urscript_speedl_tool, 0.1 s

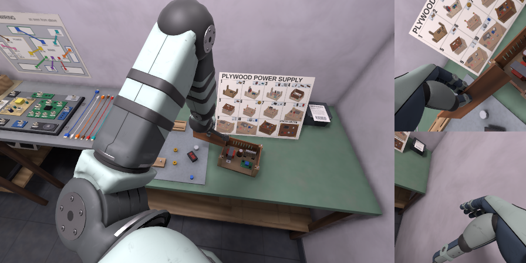R 520 215 -184, 0 100 0, 69 0 73, 81, tips 13 -10 103, 18 89 104, 3 90 105, -11 90 102. L 48 599 457, -1 100 0, -29 0 -96, 0, tips 13 -33 105, 21 -44 106, 5 -46 105, -9 -36 47. Base. Head 43 52. Camera 765, 0 79 62, 100 0 0

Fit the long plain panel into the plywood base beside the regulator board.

speedl(in_tool([-0.005, 0.000, 0.002, 0.00, 0.00, 0.00]), a=5) # right
rq_move(0) # right
set_thumb([0.000, 0.000, 0.000]) # right
set_index([0.000, 0.000, 0.000]) # right
set_middle([0.000, 0.000, 0.000]) # right
set_ring([0.000, 0.000, 0.000]) # right
speedl(in_tool([0.241, 0.072, 0.001, 0.01, -0.01, 0.12]), a=5) # left
rq_move(255) # left
set_thumb([0.000, 0.000, 0.000]) # left
set_index([0.000, 0.000, 0.000]) # left
set_middle([0.000, 0.000, 0.000]) # left
set_ring([0.000, 0.000, 0.000]) # left
set_base([0.000, 0.000, 0.00])
set_head([0.00, 0.00])
